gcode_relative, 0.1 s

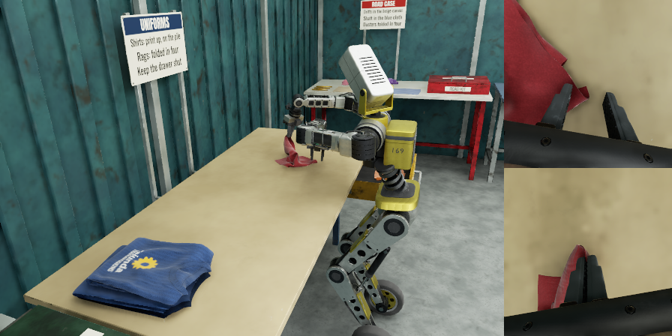R 551 -366 931, 28 -7 -96, -46 -88 -7, 2. L 360 -256 850, 13 -27 -95, -98 -20 -7, 42. Base. Camera -182 1711 1620, 40 -84 -37, -91 -41 -5

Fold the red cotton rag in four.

T1 G91 G1 X0.0 Y0.0 Z0.0 A0.0 B0.0 C0.0 S0.0
T2 G91 G1 X-0.7 Y2.6 Z-4.4 A0.5 B0.2 C-0.1 S41.7
